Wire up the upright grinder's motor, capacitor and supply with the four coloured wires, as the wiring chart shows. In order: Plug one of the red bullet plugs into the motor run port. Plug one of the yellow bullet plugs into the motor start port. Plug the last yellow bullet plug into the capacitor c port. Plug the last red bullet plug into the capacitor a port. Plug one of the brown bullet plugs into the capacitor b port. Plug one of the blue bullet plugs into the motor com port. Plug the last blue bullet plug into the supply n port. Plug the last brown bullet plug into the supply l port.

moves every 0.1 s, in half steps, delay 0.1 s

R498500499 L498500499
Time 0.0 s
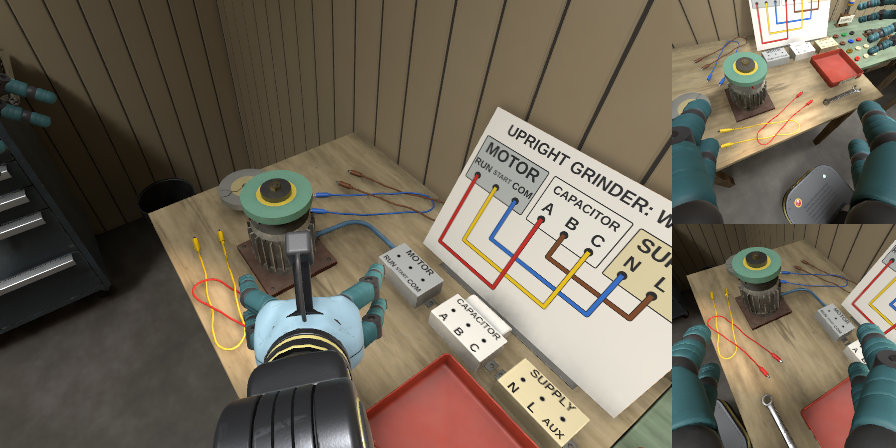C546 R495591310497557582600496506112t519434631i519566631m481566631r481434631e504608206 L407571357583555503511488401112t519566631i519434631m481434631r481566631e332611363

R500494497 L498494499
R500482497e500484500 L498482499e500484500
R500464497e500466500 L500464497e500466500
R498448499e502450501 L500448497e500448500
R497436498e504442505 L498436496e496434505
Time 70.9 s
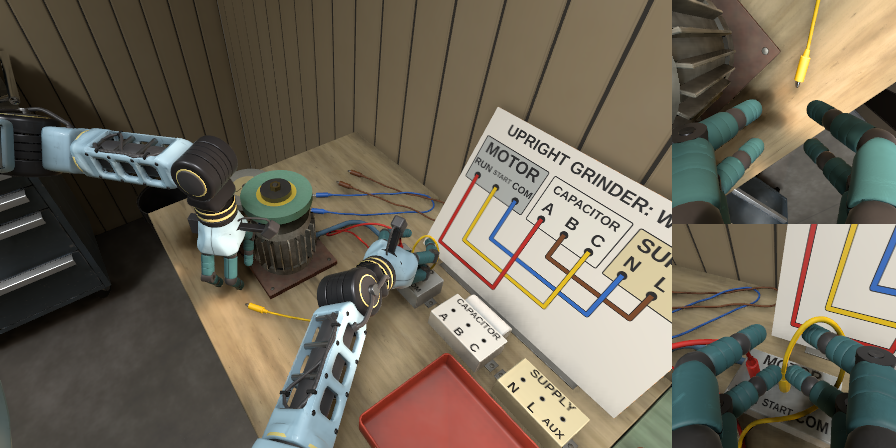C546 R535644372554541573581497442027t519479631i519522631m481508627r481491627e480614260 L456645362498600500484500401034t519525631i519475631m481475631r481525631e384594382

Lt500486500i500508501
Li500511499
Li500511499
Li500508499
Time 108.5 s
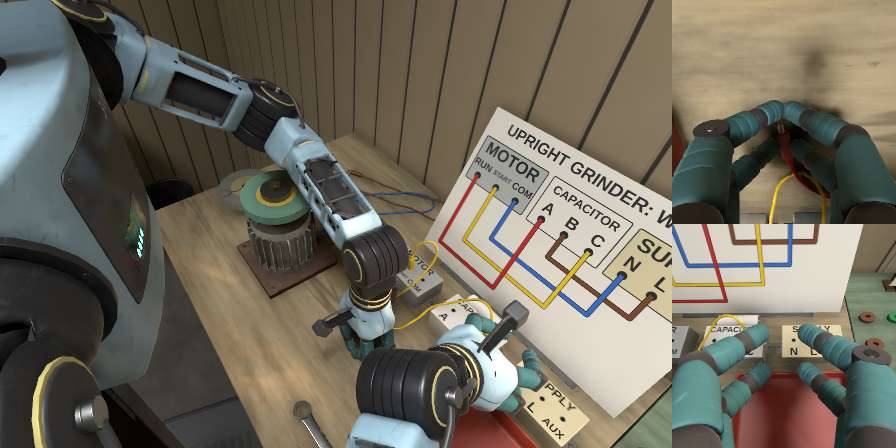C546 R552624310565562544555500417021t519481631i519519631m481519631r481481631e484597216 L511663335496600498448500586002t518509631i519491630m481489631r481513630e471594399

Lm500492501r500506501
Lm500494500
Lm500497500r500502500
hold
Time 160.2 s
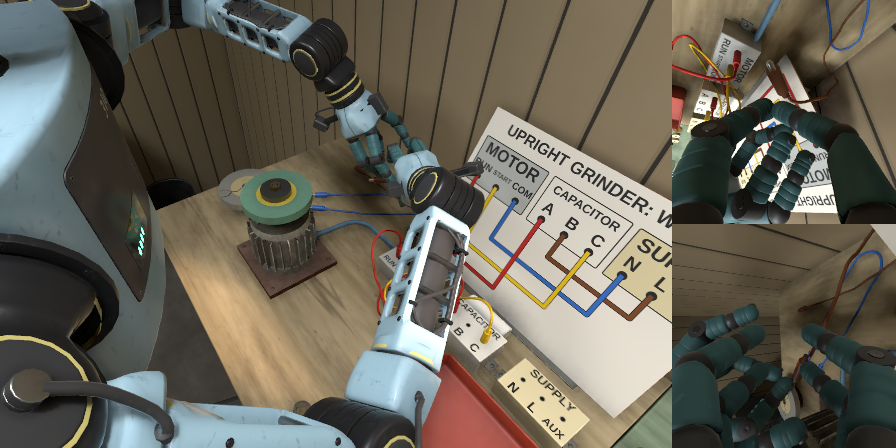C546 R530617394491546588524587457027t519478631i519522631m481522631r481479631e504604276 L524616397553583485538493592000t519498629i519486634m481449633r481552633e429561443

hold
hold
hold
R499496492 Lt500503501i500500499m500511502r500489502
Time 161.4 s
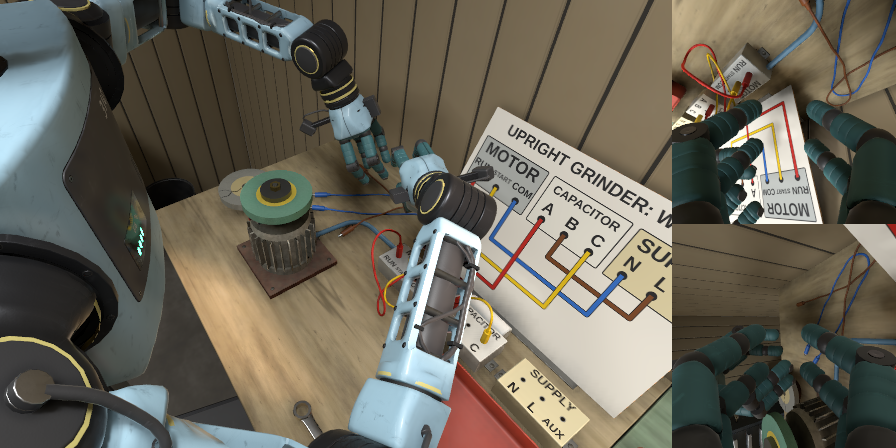C546 R531612384492546588524587457027t519478631i519522631m481522631r481479631e505605267 L516622399536592482508516598035t519526631i519475631m481474631r481526631e429562443

R503482465 L468542499479436554500
R500486473 L470544498483434554500
R500490480 L471544499487432555500
L473546500492432556500
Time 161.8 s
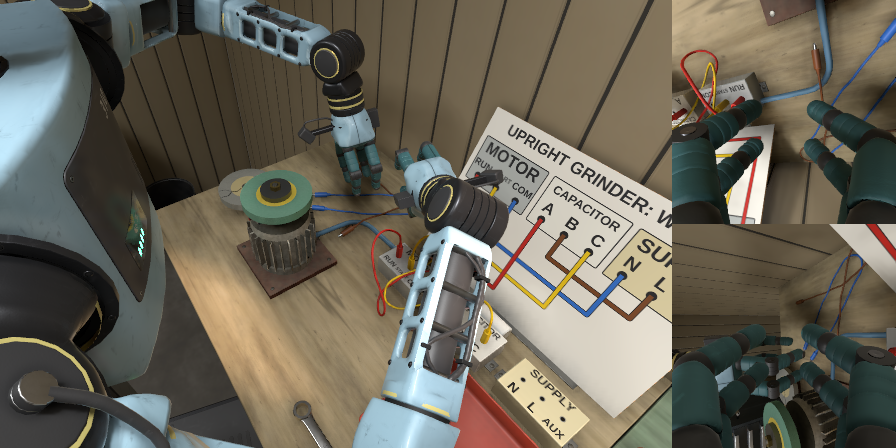C546 R532609379492546588524587457027t519478631i519522631m481522631r481479631e505605263 L511629399512597481464523590035t519526631i519475631m481474631r481526631e435564442

L474548499496434554500e554514483
L478548496501442550500
L482542497504450542500
L488536496503464530500
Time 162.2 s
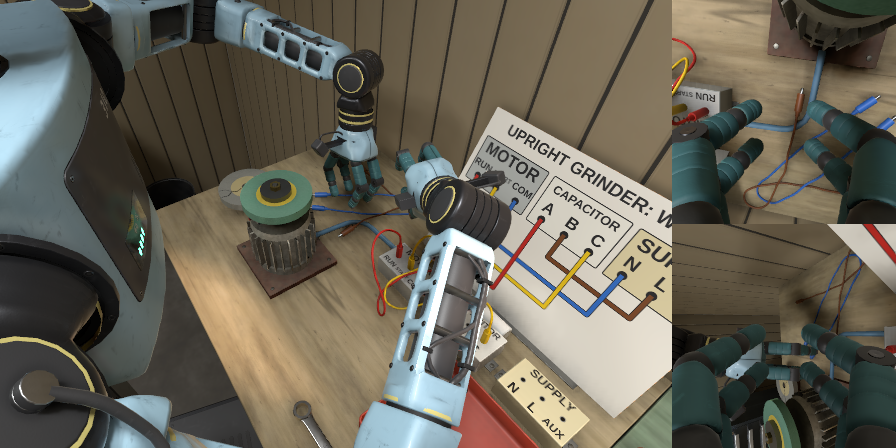C546 R532609379492546588524587457027t519478631i519522631m481522631r481479631e505605263 L507638399490597480430507571035t519526631i519475631m481474631r481526631e443567439

L491530499504476518500
L494520498503488510500
R497498498
hold
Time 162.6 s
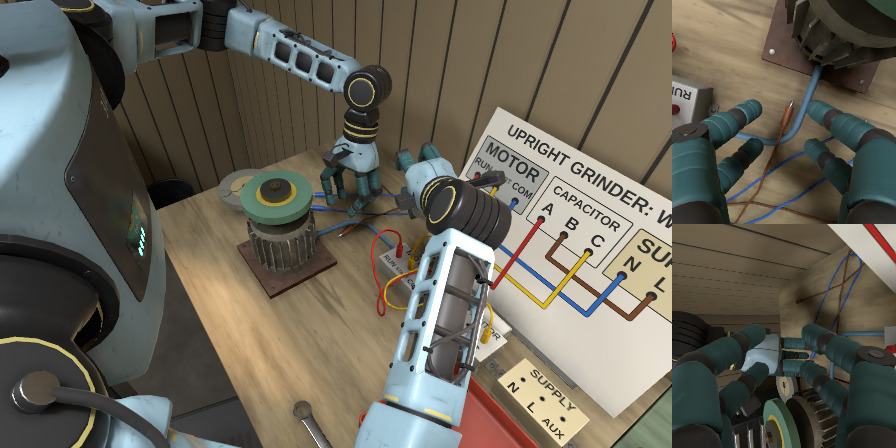C546 R532609379492546588524587457027t519478631i519522631m481522631r481479631e505605263 L505642399483597480422500563035t519526631i519475631m481474631r481526631e446569438

L500498497
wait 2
L498512496501494498500t500495500i500506500m500510500r500490500
L497528493501488498500
L494548491501482498500t500495500i500506500m500505500r500495500
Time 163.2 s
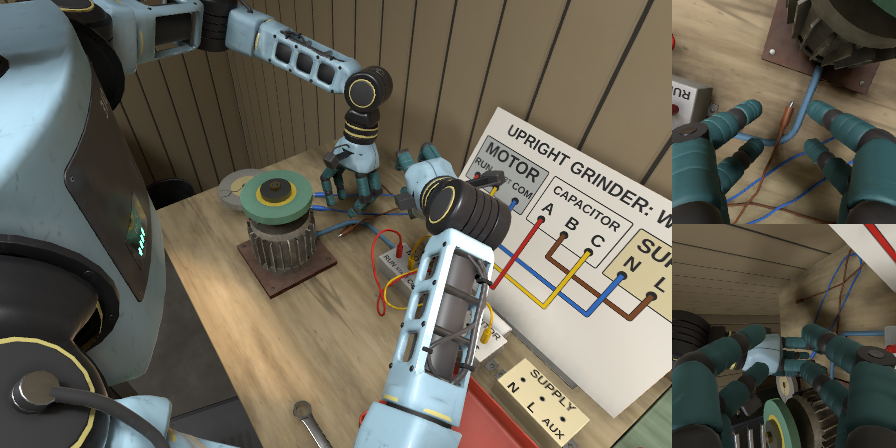C546 R532609379492546588524587457027t519478631i519522631m481522631r481479631e505605263 L506643399484597480421500561030t519523631i519477631m481478631r481522631e446569438

L495560489501478498500t500495500i500506500m500504500r500496500
L494562491501482498500t500495500
L496556492501488498500t500495498i500509497m500509497r500491497
L496548495t500499500i500502500m500501500r500499500
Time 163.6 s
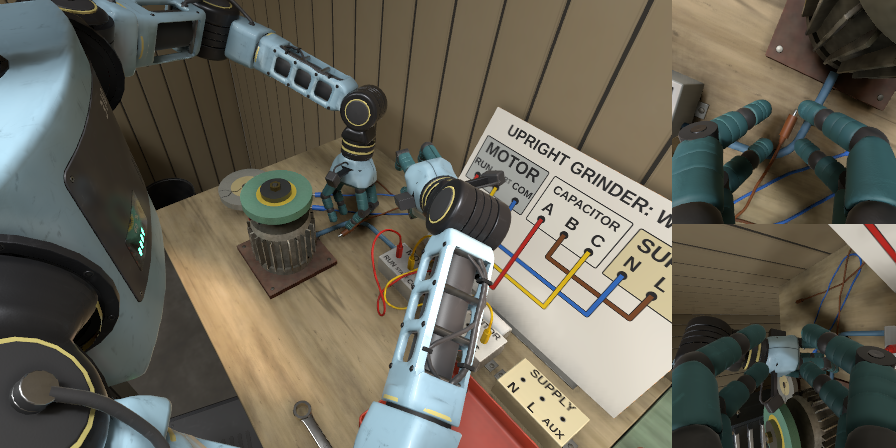C546 R532609379492546588524587457027t519478631i519522631m481522631r481479631e505605263 L505653398487597479415500552017t519517631i519484631m481484631r481516631e446573436

L498540496t500500501i500499500
L499530494502502497500t500500501
L501520488505504496500
L502514487506504495500r500503501
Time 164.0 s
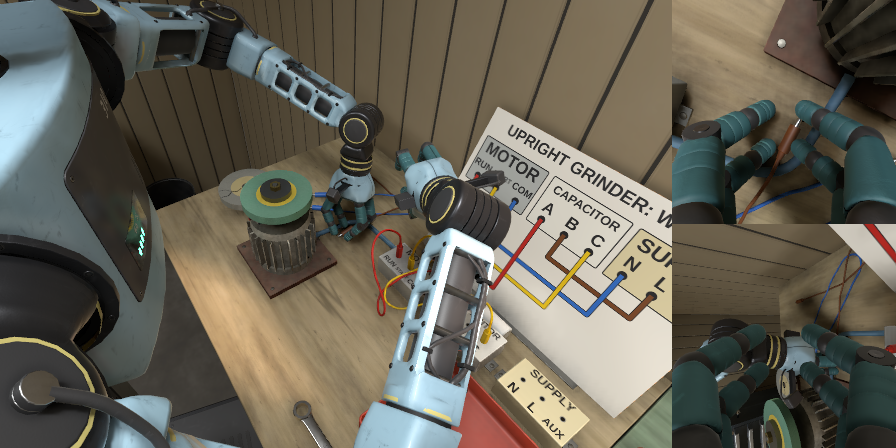C546 R532609379492546588524587457027t519478631i519522631m481522631r481479631e505605263 L505659397488597479414500552015t519516631i519485631m481485631r481513630e447576435

L502514487509502494500r500504502
L500514490509500494500r500503501
L497514490509500494500r500503501
L497512493
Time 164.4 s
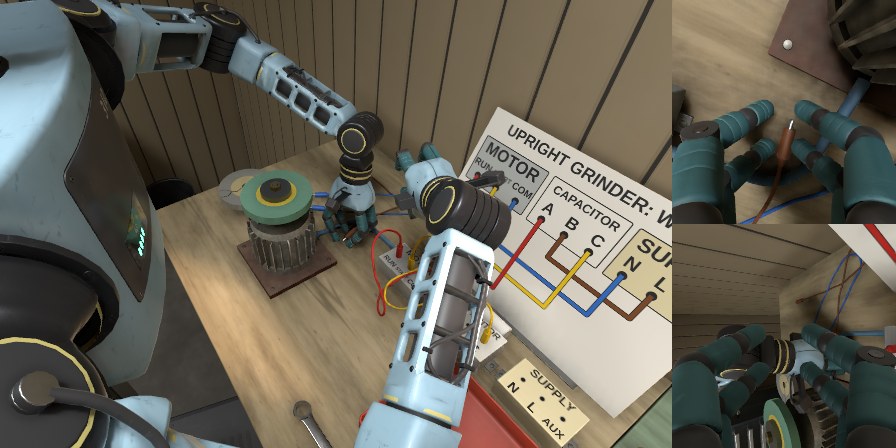C546 R532609379492546588524587457027t519478631i519522631m481522631r481479631e505605263 L506662396490598484415500553015t519516631i519484631m481485631r481514631e448577434

Lr500504501
hold
Lr500504502
Lm500498501r500505502
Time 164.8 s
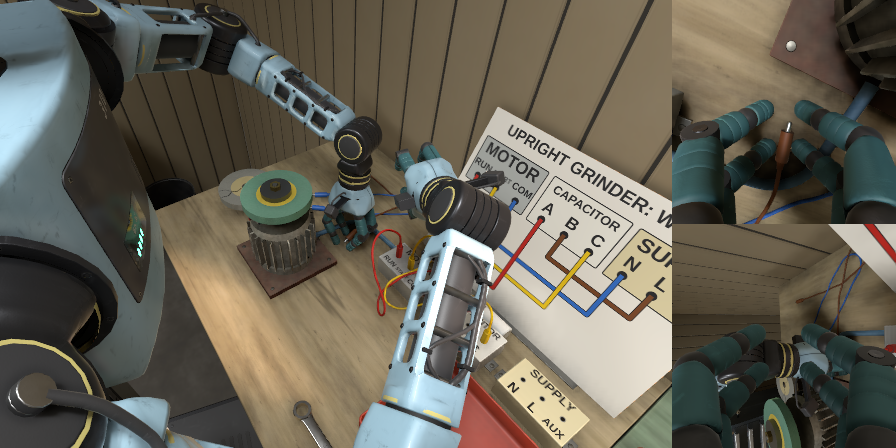C546 R532609379492546588524587457027t519478631i519522631m481522631r481479631e505605263 L506662395492599487415500553015t519516631i519484631m481485631r481515631e448577434

hold
Lm500512497r500488497
hold
Lm500510498
Lm500507498r500492498
hold
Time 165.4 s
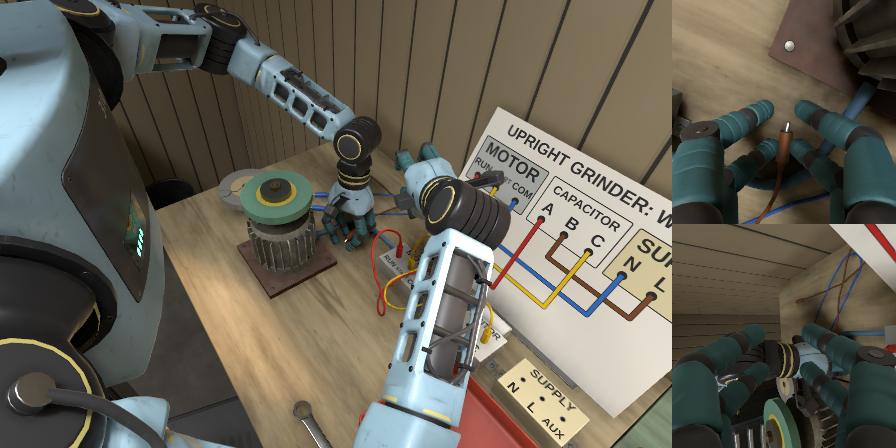C546 R532609379492546588524587457027t519478631i519522631m481522631r481479631e505605263 L506662395492599487415500553015t519516631i519484631m481488631r481512631e448577434

Lr500493498
hold
Lm499506498r500494499
Lm499506498
Lm499506498
Lm499506498r500495499
Lm499506498
Lm499506498r500496499
Lm499506498
Rt500489500i500510500m500501500r500499500 Lm499506498r500497500
Rt500483501i500514501 Lm499506498
Rt500486500i500514500 Lm499506498r500498500
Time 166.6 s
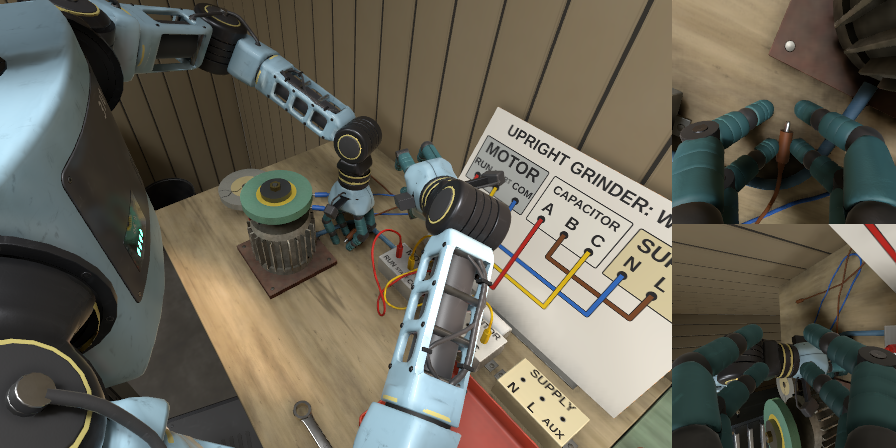C546 R532609379492546588524587457043t519469631i519528631m481522632r481478631e505605263 L506662395492599487415500553015t519516631i519484631m481488631r481513631e448577434

Ri500510500 Lm498506498
Lm498506498
Lm498506498r500499500
Lm498506499
Lm498505499r500500501
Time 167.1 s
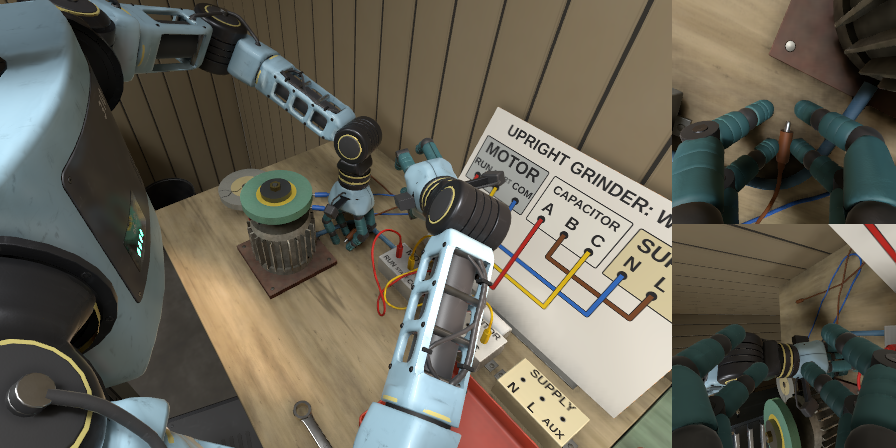C546 R532609379492546588524587457060t519462631i519538631m481523632r481478631e505605263 L506662395492599487415500553015t519516631i519484631m481489631r481513631e448577434

Lm498505499
Lm498504499
Lm498504499r500500501
Lm498504498
Lm498504498r500501501
Lm498504499
Lm498504499
Lm498504499r500502501
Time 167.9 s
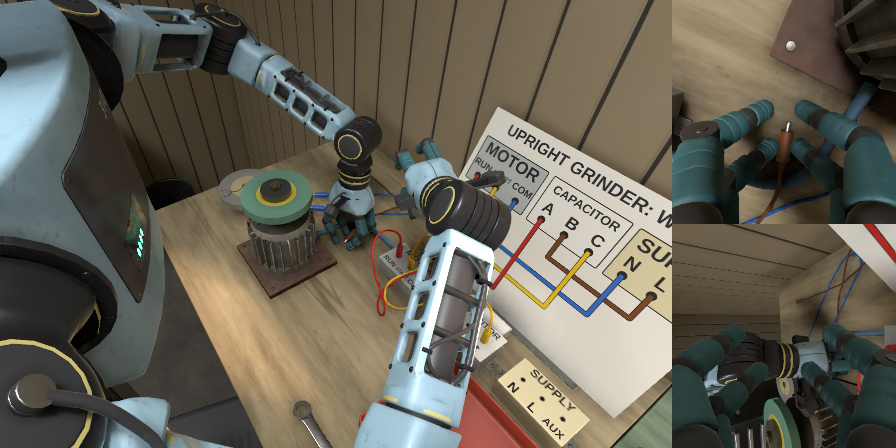C546 R532609379492546588524587457060t519462631i519538631m481523632r481478631e505605263 L506662395492599487415500553015t519516631i519484631m481489631r481514631e448577434

Lm498504499
R500500500 Lm497504499r501502501
Lm497503499r501502501
R499500502 Lm497503499r501502501
Lm497503499r501503502
Lm497502499r501503502
R498498499 Lm497502499r501503502
Lm497502499r501504502
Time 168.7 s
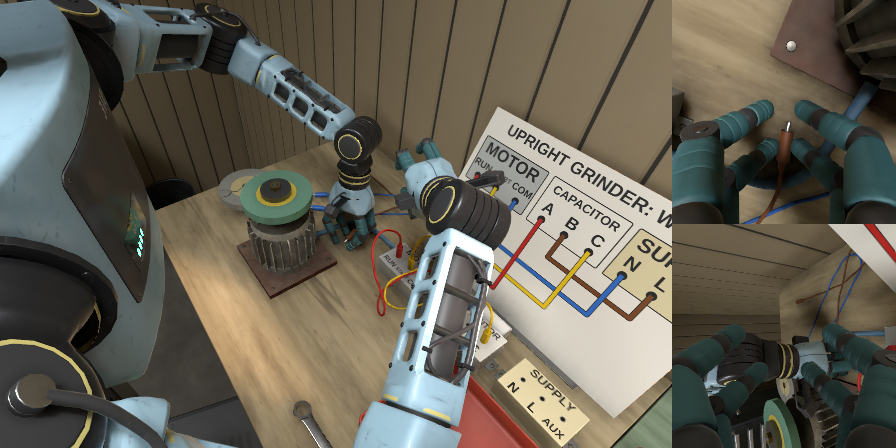C546 R532609379492546588524587457060t519462631i519538631m481523632r481478631e505605263 L506662395492599487415500553015t519516631i519484631m481488631r481513631e448577434

L496504499m497502499r501504502
L496502499m497502499r501504502
L497500500m497503499r501505502
L500496500m497503499r501505502
L500492503m497504500r501505502
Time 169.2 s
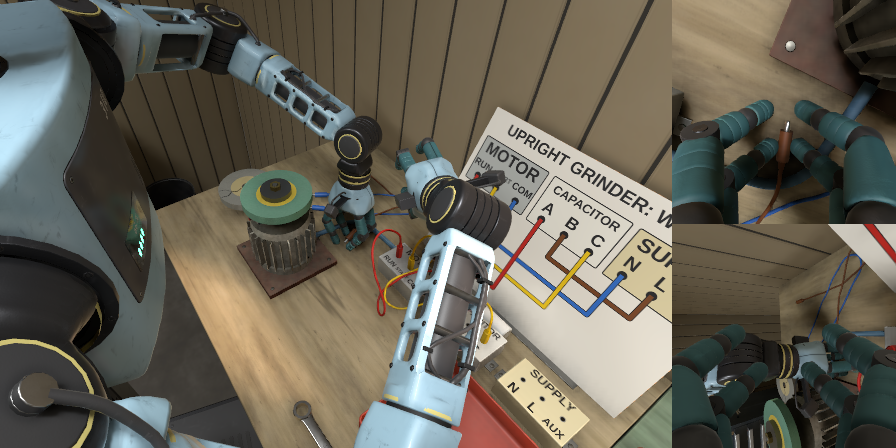C546 R532609379492546588524587457060t519462631i519538631m481523632r481478631e505605263 L506662395492599487415500553015t519516631i519484631m481488631r481514632e448577434

L502486504m497504500r501504502e506488502
L506476505m497504500r501502501
L513464509m497504499r501502501
L522444511501510496500m500510497r500486496
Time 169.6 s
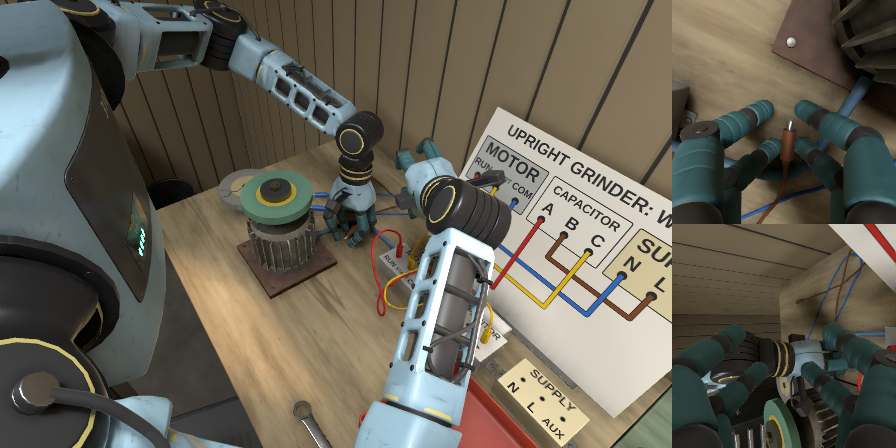C546 R532609379492546588524587457060t519462631i519538631m481523632r481478631e505605263 L507659396492599486415500553015t519516631i519484631m481492631r481518634e448574435

L529418511502526487500
L527400507505544479500m500509497r500487497
L520390500508560471500m500510496r500489497
L512390494512570467500
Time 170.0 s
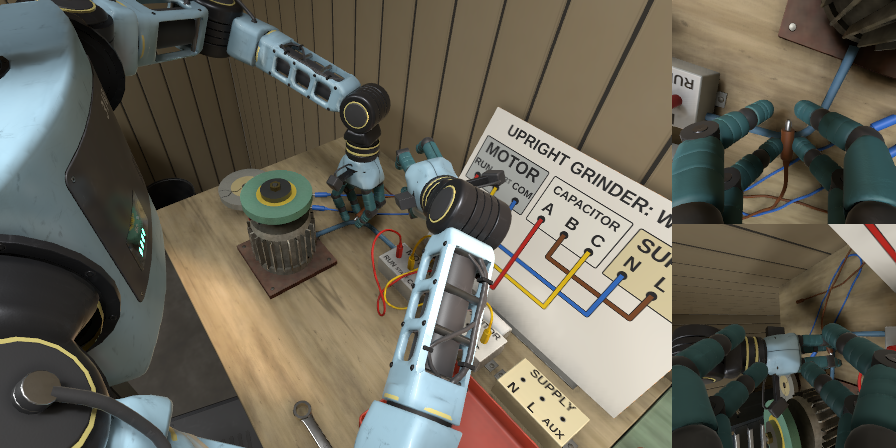C546 R532609379492546588524587457060t519462631i519538631m481523632r481478631e505605263 L512644398499599489428507569016t519516631i519484631m481492632r481515634e446569438

L507392487516576464500r500489497
R497492500500496497500 L502396484519576467500
R495480504498488489500 L500398483522576469500
R493464510496474478500 L497408483523572472500e481464509
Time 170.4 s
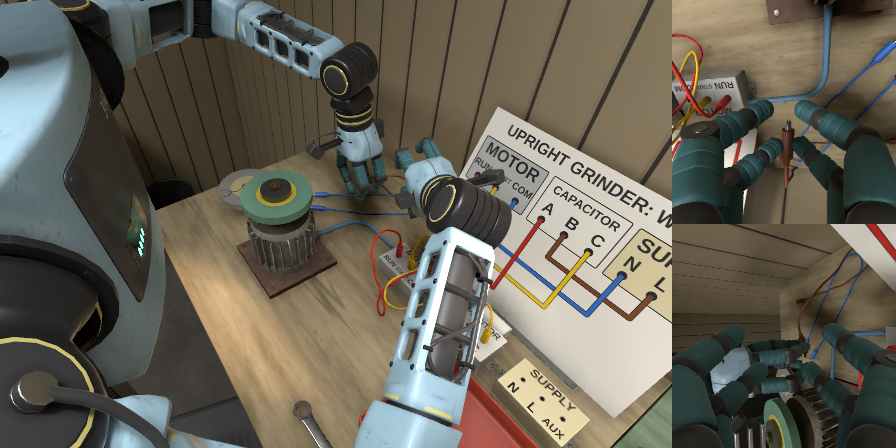C546 R532608379490546588526587457060t519462631i519538631m481523632r481478631e506604264 L513626396516599496467509594016t519516631i519484631m481492632r481515634e441562441

R491450516496462468500 L498420486523562475500e481468509
R487454528495458467500 L501436488520550480500e489474505
R483478544497466473500 L501452491515536486500
R483502552498478482500 L502468494510524493500
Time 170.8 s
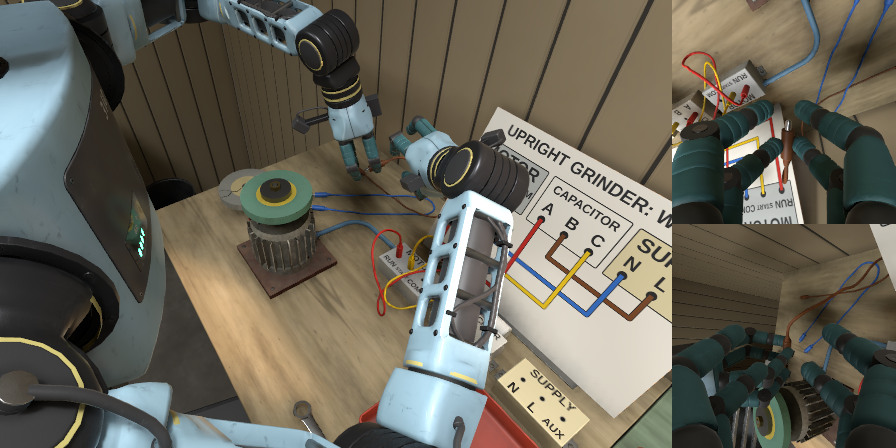C546 R530602384480551584550579463060t519462631i519538631m481523632r481478631e512598271 L514614394529596501499500600016t519516631i519484631m481492632r481515634e438558442

R485516546
R489514529
R493508513
R496502502500500500500
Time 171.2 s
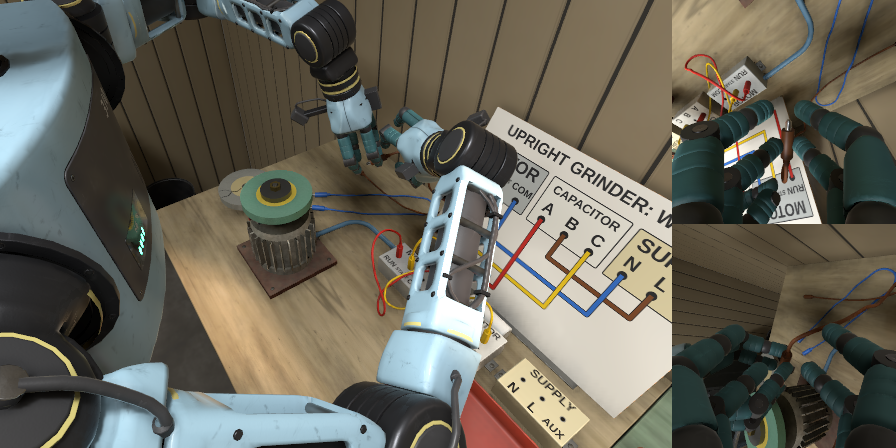C546 R528604390478552583554577466060t519462631i519538631m481523632r481478631e511597277 L514612394530595501505497600016t519516631i519484631m481492632r481515634e438557442

hold
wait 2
R500498497
hold
R501498496
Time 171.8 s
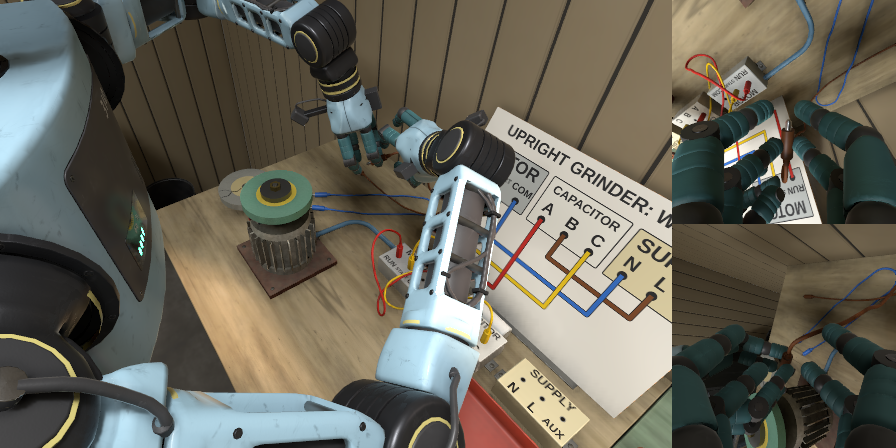C546 R528604391478552582554577466060t519462631i519538631m481523632r481478631e511597277 L514612394530595501504497600016t519516631i519484631m481492632r481515634e438557442

R501498496
hold
hold
hold
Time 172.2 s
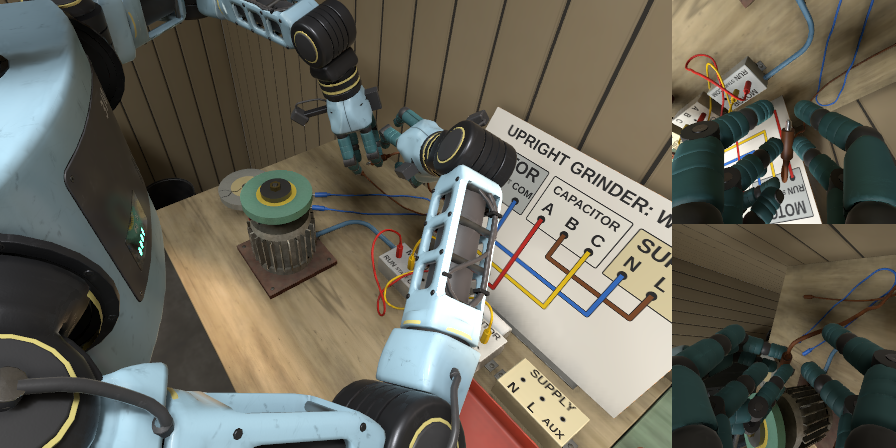C546 R528604390478552582554577466060t519462631i519538631m481523632r481478631e511596277 L514612394530595501504497600016t519516631i519484631m481492632r481515634e438557442

R499502502507494500500
R498506506516486499500
R498512513524478498500
R497514515528474498500
R496516516527476500500
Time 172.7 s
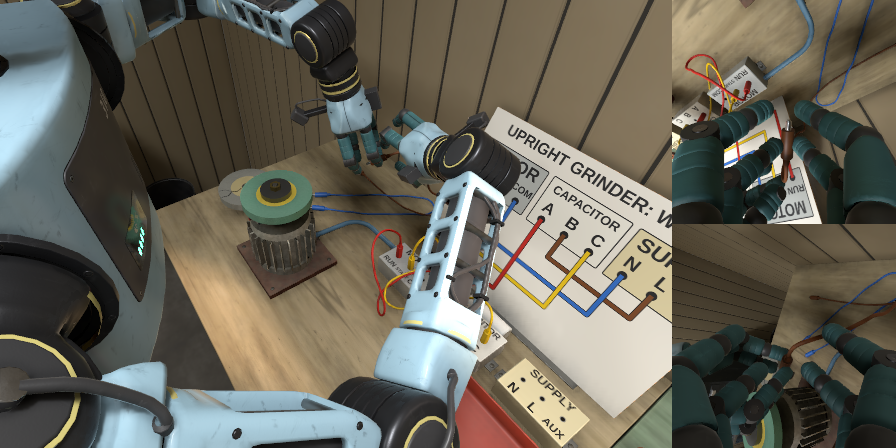C546 R528605392471545585557579477060t519462631i519538631m481523632r481478631e509598279 L514612394530595501504497600016t519516631i519484631m481492632r481515634e438557442

R496514516522482501500
R495512514513490499500
R496508512
hold
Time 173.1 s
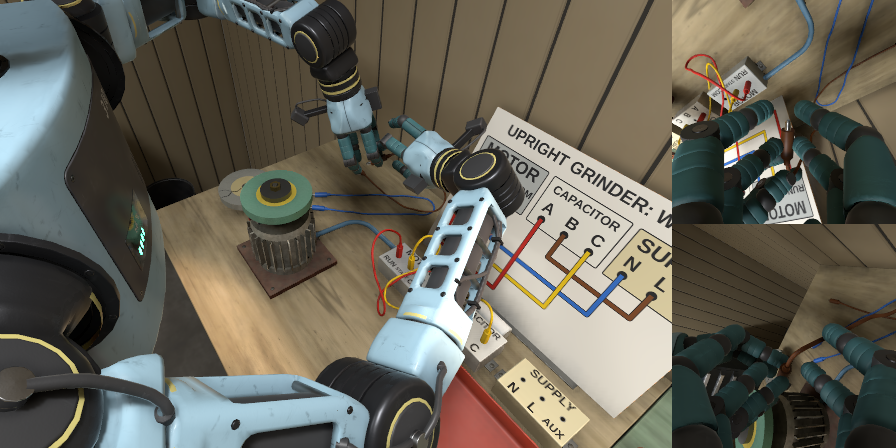C546 R527608395463535586559581493060t519462631i519538631m481523632r481478631e507599283 L514612394530595501504497600016t519516631i519484631m481492632r481515634e438557442

hold
hold
hold
hold
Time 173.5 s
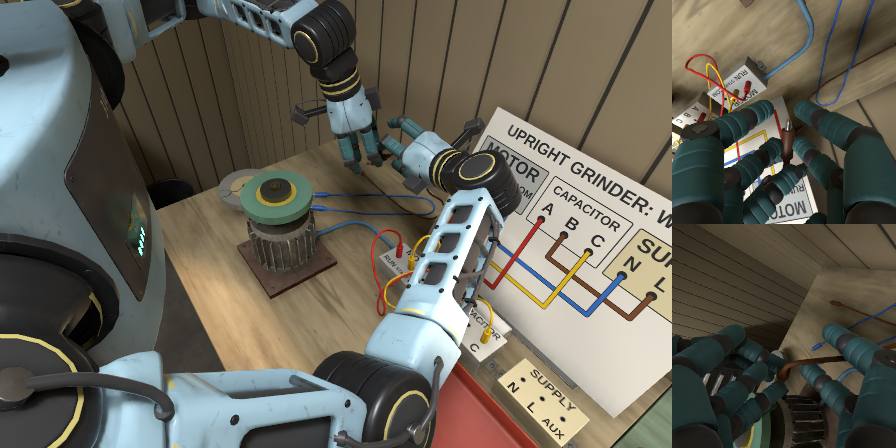C546 R527608396463535586559580493060t519462631i519538631m481523632r481478631e507599284 L514612394530595501504497600016t519516631i519484631m481492632r481515634e438557442

hold
hold
hold
hold
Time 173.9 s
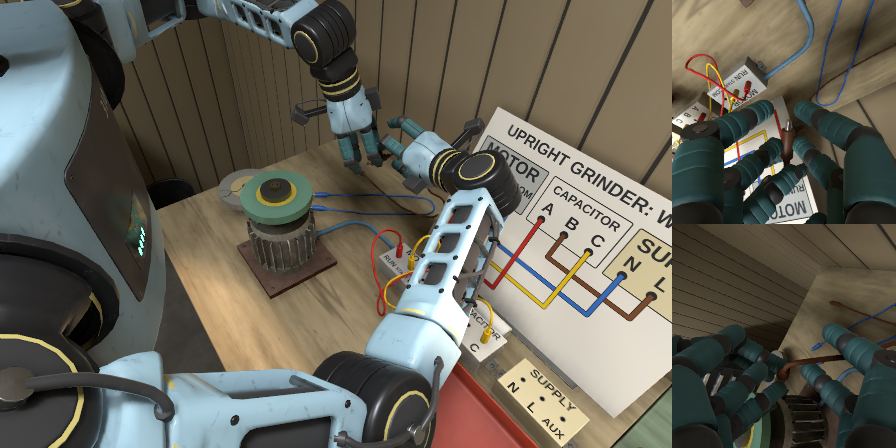C546 R527608396463535586559580493060t519462631i519538631m481523632r481478631e507599284 L514612394530595501504497600016t519516631i519484631m481492632r481515634e438557442

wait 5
Rt500511500i500489500m500490500r500510500
Rt500516500i500486500m500483495r500516495
Ri500486500m500484495r500516495
Rm500484493r500516493
